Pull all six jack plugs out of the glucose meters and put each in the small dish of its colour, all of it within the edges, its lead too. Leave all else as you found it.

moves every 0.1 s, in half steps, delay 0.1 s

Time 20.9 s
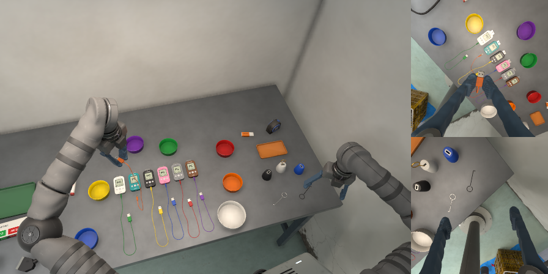C555 R627762370500600500595500468124e683718312 L438720377500600499548501588013e409683305

L495418511e529432499
L497428507e527438498
L498436504
L504436502
L508432501500498500500
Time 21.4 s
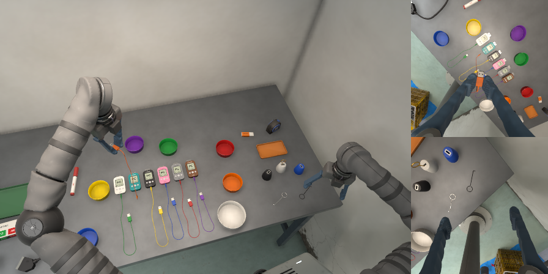C555 R627762370500600500595500468124e682718312 L437706379500600500548500588013e414673306

L521432502500496500500e536444502
L529436504503494499500e538450503
L541446507503490499500
L551456509504488500500
L563468512503484497500
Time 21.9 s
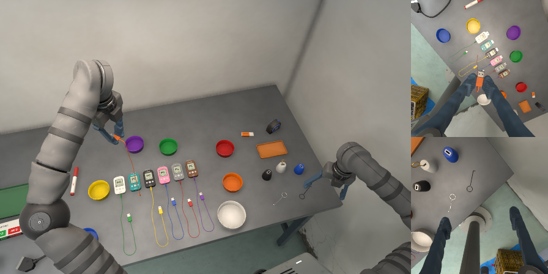C555 R627762370500600500595500468124e682718312 L441692380500600501545499589013e421662306

L575474513505482498500
L588482514504480495500
L598488516506478496500e536492528
L611492519505474493500
L621494521507472494500
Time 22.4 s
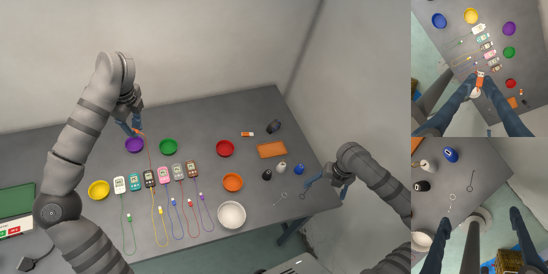C555 R627762370500600500595500468124e682718312 L457686382501600504533495594013e428659311

L632496522508468492500
L640498523508466492500
L647498524508466492500
L650498525508466492500
L650498525508466491500
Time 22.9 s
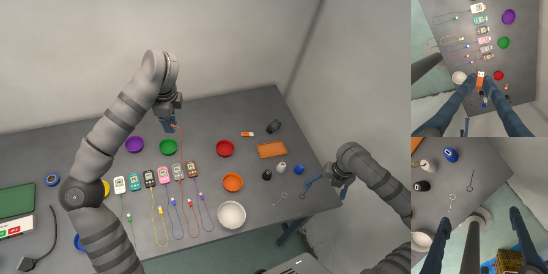C555 R627762370500600500595500468124e682718312 L488685388504599511507489599013e443660323

L647500524507466490500
L638500522507466490500
L630500521507468490500
L618500518507472490500e586514533
L606502517506476492500
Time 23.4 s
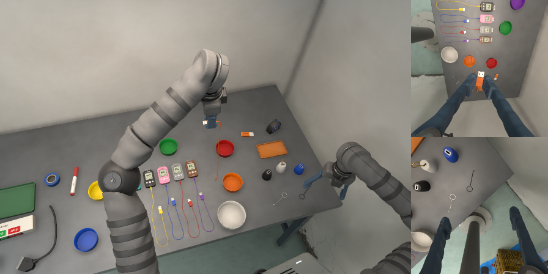C555 R627762370500600500595500468124e682718312 L518685393507598516482485597013e463662332

L593502516506478492500
L583504514505480493500
L572508514505484493500
L561512511502486494500
L549518508502490496500
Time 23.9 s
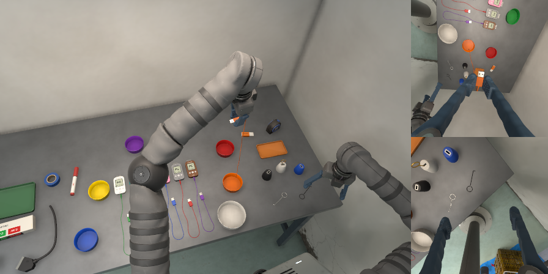C555 R627762370500600500595500468124e682718312 L537686396509597521467483593013e477664336

L536522507502492496500
L524528504
L514528502501496498500
L508520501
hold
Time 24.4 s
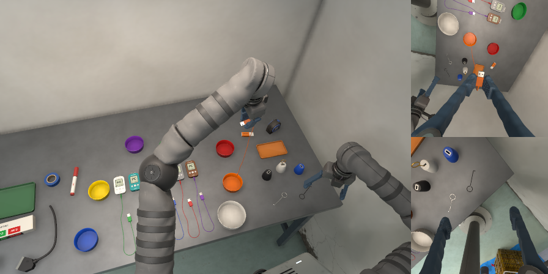C555 R627762370500600500595500468124e683718312 L544691397510597522462483591013e479667337

hold
hold
hold
hold
hold
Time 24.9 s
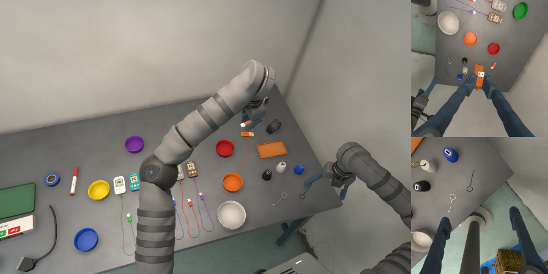C555 R627762370500600500595500468124e683718312 L544692397510597522461483591013e479668338

hold
hold
hold
hold
L495532496
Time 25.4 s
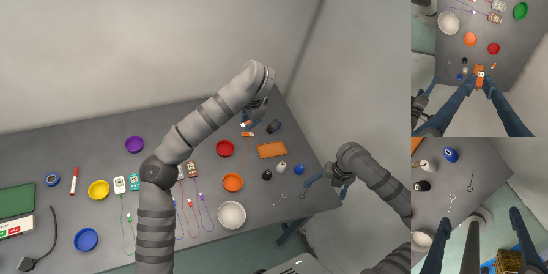C555 R627762370500600500595500468124e683718312 L544692397510597522461483591013e479668338

L494562493
L492582492
L489576489
L469550465
L440526437e414534498
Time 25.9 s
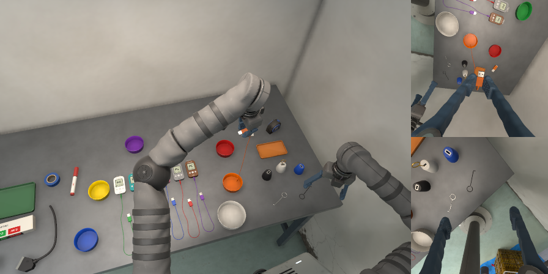C555 R627762370500600500595500468124e683718312 L543704395510597522461483591013e470678341

L407516406
L389520389
L383534387
L393542395
L420546422
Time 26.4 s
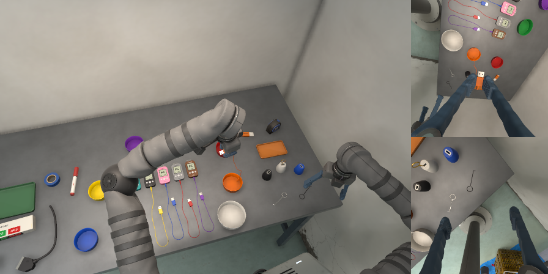C555 R627762370500600500595500468124e683718311 L525709378511597524461482590013e448684338

L449542452
L476528479
hold
hold
hold
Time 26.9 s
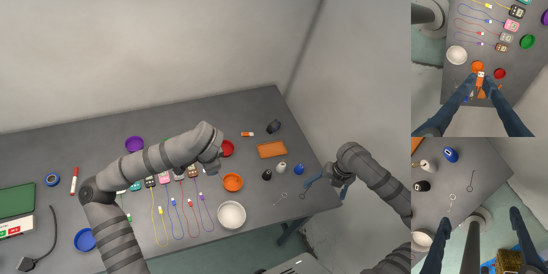C555 R627762370500600500595500468124e683718312 L514716367510597522461483591013e436691333

L500500500
hold
hold
hold
hold
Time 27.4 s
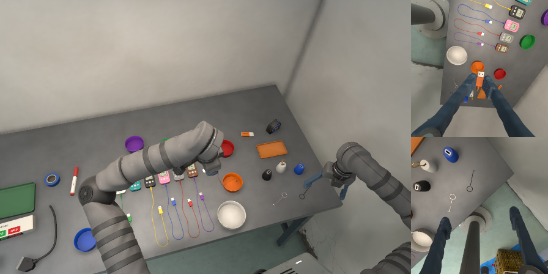C555 R627762370500600500595500468124e683718312 L514716367510597522461483591013e436691333

hold
hold
hold
hold
hold
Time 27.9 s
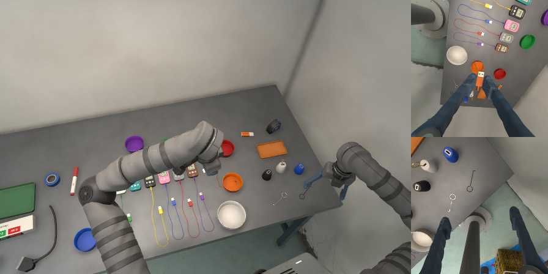C555 R627762370500600500595500468124e683718312 L514716367510597522461483591013e436691333

hold
hold
hold
hold
hold
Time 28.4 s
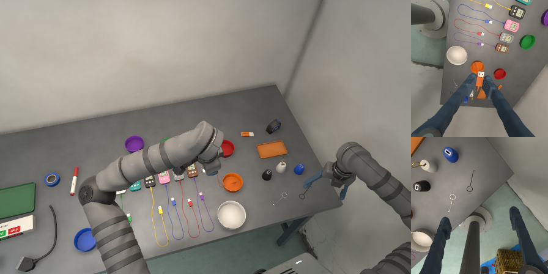C555 R627762370500600500595500468124e683718312 L514716367510597522461483591013e436691333

hold
hold
hold
hold
hold
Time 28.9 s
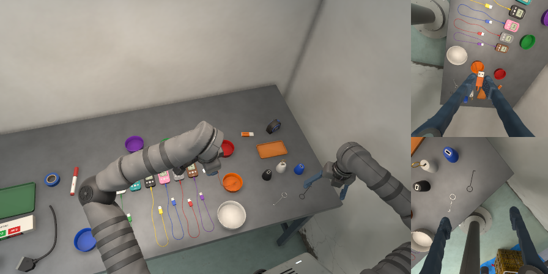C555 R627762370500600500595500468124e683718312 L514716367510597522461483591013e436691333

hold
hold
hold
L477500543
L459500587
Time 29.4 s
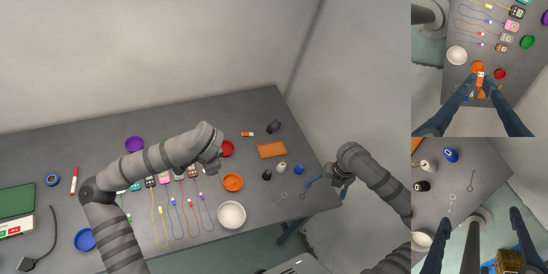C555 R627762370500600500595500468124e683718312 L514716367510597522461483591013e436691333

L453502626
L469502639
L495502644
L521502644506502501500
L550504637513510501500
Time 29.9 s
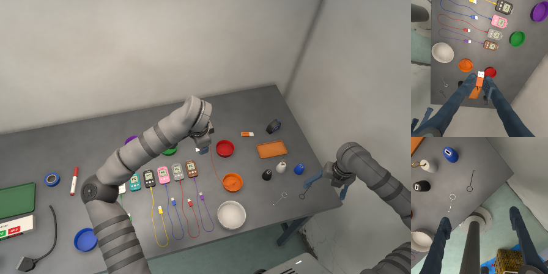C555 R627762370500600500595500468124e683718312 L508716394510597520462485591013e443688336

L575504625520520500500
L600504608526528500500
L618506590530530500500e599522534
L632512572530530500500e597530528
L641520558530530502500
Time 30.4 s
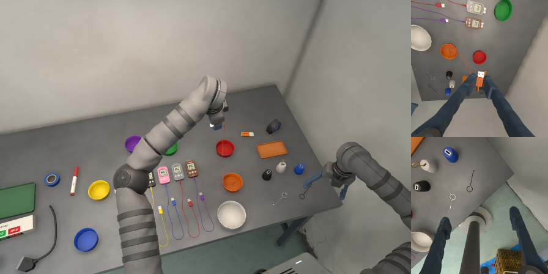C555 R627762370500600500595500468124e682718312 L526717418514594531476472593013e464690344

L644524534524532506500
L645526506516532509500
L642526474511532511500
L633526448509530510500
L614528421508530512500
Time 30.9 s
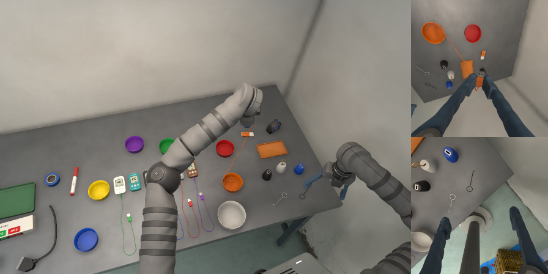C555 R627762370500600500595500468124e682718312 L555723421517590540500460592013e484692346

L593532400505532513500
L565538384502544520500
L539544378497556527500
L510548374496566531500e476502501
L486550374493568532500e462502501
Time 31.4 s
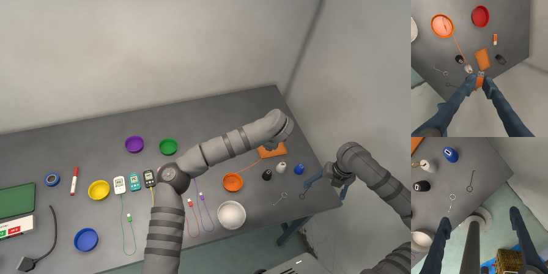C555 R627762370500600500595500468124e683718312 L572730399516591538533459585013e485693346

L458552380491570531500e445504501
L437552388491570531500
L417554404489572530500
L401554421490572528500
L385556442493570525500
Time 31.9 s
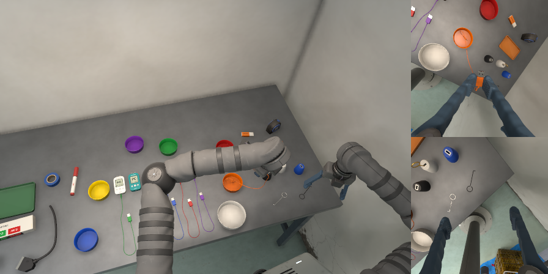C555 R627762370500600500595500468124e683718312 L563740377512595528575472561013e474694346

L377556463498568521500
L373558491501566518500
L376558516504566517500
L382560541504564515500
L391560562507564514500
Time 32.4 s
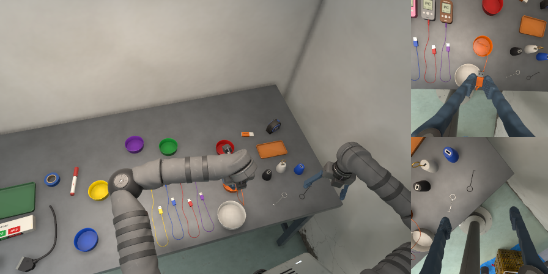C555 R627762370500600500595500468124e683718311 L538752371510597522598486516013e450697341

L408560583506564511500
L425560599504566511500
L450562611503566508500
L471564618506566507500
L501564620507566505500
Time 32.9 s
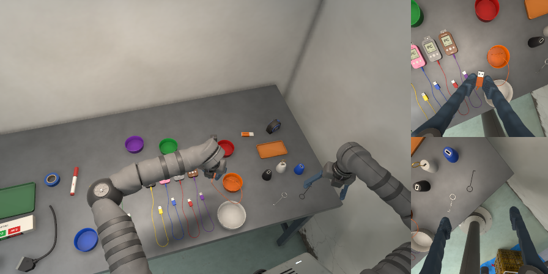C555 R627762370500600500595500468124e683718312 L519766390513597519593495464013e439703337

L526566613509568504500
L551566600508576506500
L568568586512586507500
L584568568514594508500
L587566550514592508500
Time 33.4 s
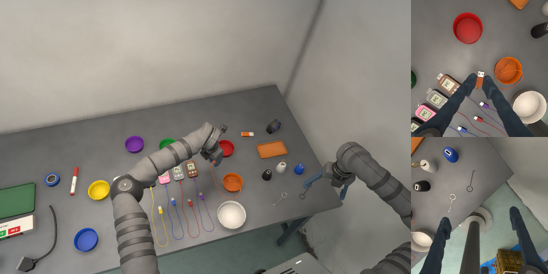C555 R627762370500600500595500468124e682718312 L525779411517597515565500424013e454709343

L565548530511566505500
hold
L514506504504512500500
hold
hold
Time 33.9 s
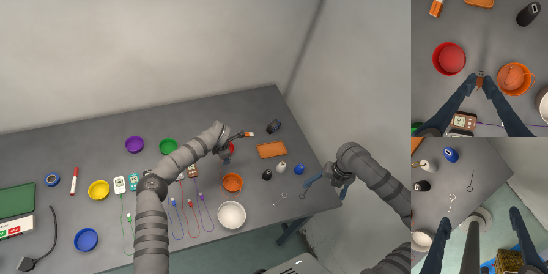C555 R627762370500600500595500468124e683718312 L536788418520597513527507404013e469714346

hold
hold
hold
hold
hold
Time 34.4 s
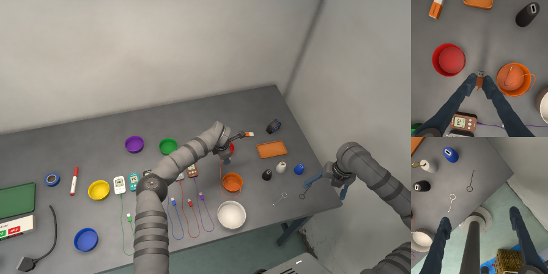C555 R627762370500600500595500468124e683718312 L536788417520597513527508404013e469714346

hold
hold
hold
hold
hold
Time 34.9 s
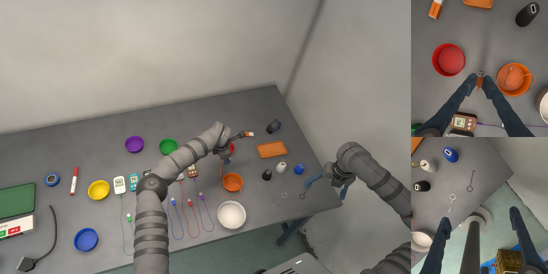C555 R627762370500600500595500468124e683718312 L536788417520597513527507404013e469714346

hold
hold
hold
hold
hold
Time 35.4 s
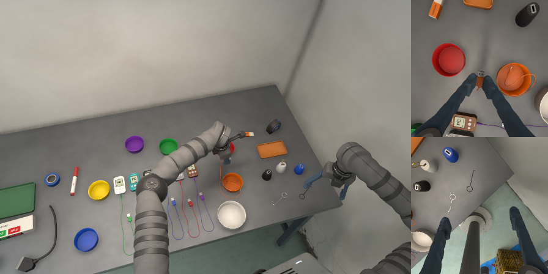C555 R627762370500600500595500468124e683718312 L536788417520597513527507404013e469714346

hold
hold
hold
hold
L506504487501520507500
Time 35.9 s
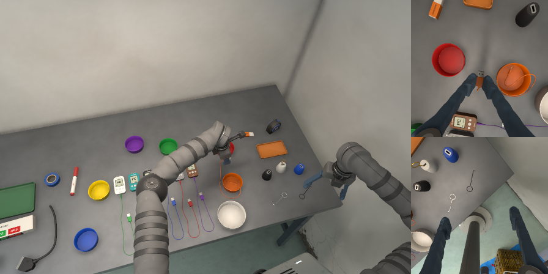C555 R627762370500600500595500468124e683718312 L536788417520597513527507404013e469714346

L512508472502540512500
L520512454503566519500
L522514444503582523500
L524516439502594525500
L526518433501598524500
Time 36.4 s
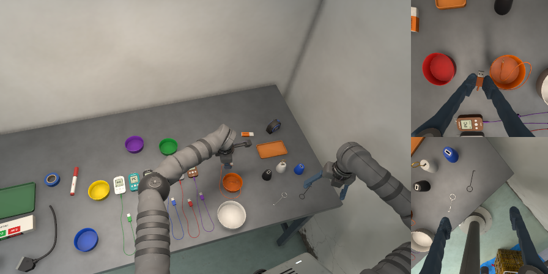C555 R627762370500600500595500468124e683718312 L539790410514599509488511401013e472711347

L526520433497598523500
L524520434494594519500
L522532444493580517500
L515542461494560513500
L510546476495536507500e522528501
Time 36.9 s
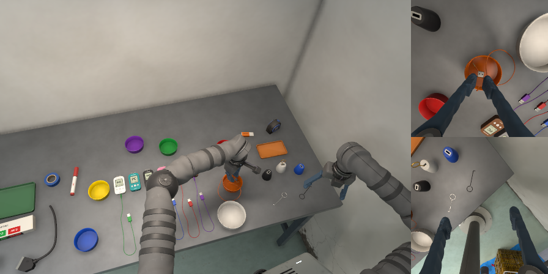C555 R627762370500600500595500468124e682718312 L544794398503600502431503428013e478709347

L505540489
L502526496
hold
hold
hold
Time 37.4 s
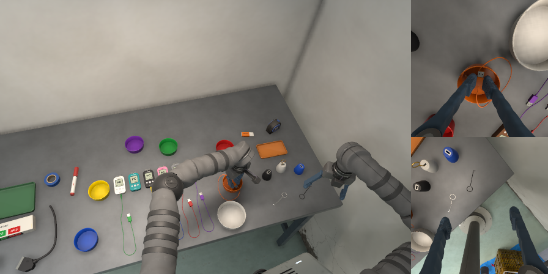C555 R627762370500600500595500468124e683718312 L546802394500600499420500439013e481713347

hold
hold
hold
hold
hold
